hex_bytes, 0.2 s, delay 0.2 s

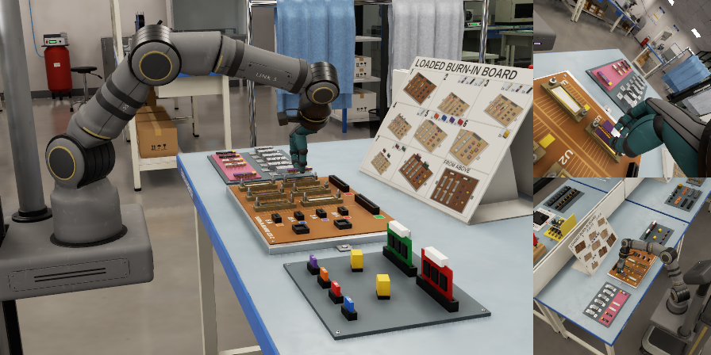R 62 329 1287, 0 100 0, -24 0 97, 10, tips 13 28 104, 17 51 105, 3 51 105. Base. Camera 1185, -1 26 96, 100 3 0

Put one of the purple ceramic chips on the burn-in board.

7FE7FB8627E28277E9FFF800800800800800800800800800800800800
